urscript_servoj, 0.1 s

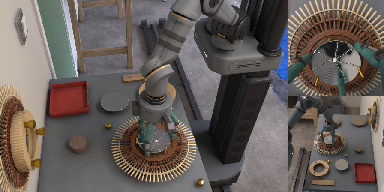R joints -73 35 41 102 -11 42 57, 408 386 69, 0 0 -100, 50 87 0, 109. Torso joints 781. Camera 544 1011 886, -12 -71 -69, -99 16 0
servoj([-1.2710, 0.6063, 0.7209, 1.7849, -0.1938, 0.7386, 0.9956])
rq_move(39)
set_torso([0.781])

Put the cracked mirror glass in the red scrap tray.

servoj([-1.2692, 0.6044, 0.7132, 1.7849, -0.1952, 0.7478, 0.9923])
rq_move(50)
